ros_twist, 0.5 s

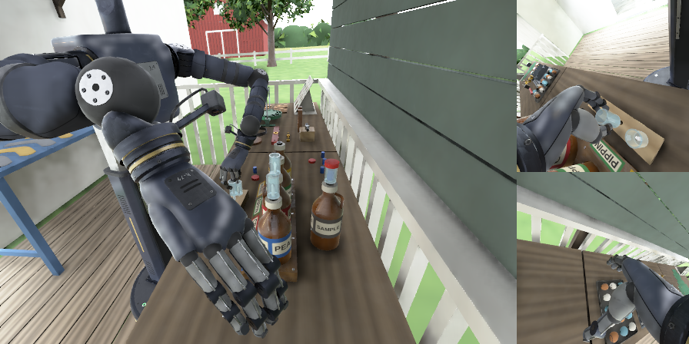R 631 -441 347, 0 0 -100, 95 -30 0, 96, tips 15 -26 115, 21 120 115, 4 120 116, -13 121 113, -28 116 93. L 340 59 122, 1 0 -100, 31 95 0, 24, tips 15 -28 124, 24 -66 125, 6 -67 125, -10 -41 57, -22 -41 52. Base. Camera 753 -597 583, -37 80 -48, 92 39 -6

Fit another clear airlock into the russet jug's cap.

right_twist: {linear: {x: 0.000, y: 0.000, z: 0.000}, angular: {x: 0.00, y: 0.00, z: 0.00}}
right_gripper: {position: 0.096}
right_thumb: {thumb_x: 0.000, thumb_y: 0.000, thumb_z: 0.000}
right_index: {index_x: 0.000, index_y: 0.000, index_z: 0.000}
right_middle: {middle_x: 0.000, middle_y: 0.000, middle_z: 0.000}
right_ring: {ring_x: 0.000, ring_y: 0.000, ring_z: 0.000}
right_little: {little_x: 0.000, little_y: 0.000, little_z: 0.000}
left_twist: {linear: {x: 0.074, y: 0.086, z: 0.212}, angular: {x: 0.00, y: -0.01, z: 0.72}}
left_gripper: {position: 0.009}
left_thumb: {thumb_x: 0.000, thumb_y: 0.000, thumb_z: 0.000}
left_index: {index_x: 0.000, index_y: 0.000, index_z: 0.000}
left_middle: {middle_x: 0.000, middle_y: 0.000, middle_z: 0.000}
left_ring: {ring_x: -0.001, ring_y: -0.005, ring_z: -0.003}
left_little: {little_x: 0.000, little_y: 0.000, little_z: 0.000}
cmd_vel: {linear: {x: 0.000, y: 0.000}, angular: {z: 0.000}}
